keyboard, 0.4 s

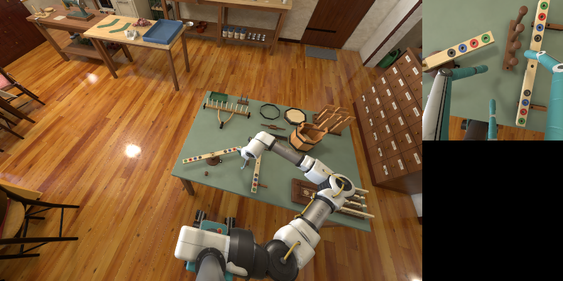R 212 958 455, 0 95 33, 79 20 -57, 104, tips 0 -18 199, 68 39 200, -68 39 200. Base. Camera 1906, 0 86 52, 100 0 0

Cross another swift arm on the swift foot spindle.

> d70 f14 s15 k11 q11 l2 x1
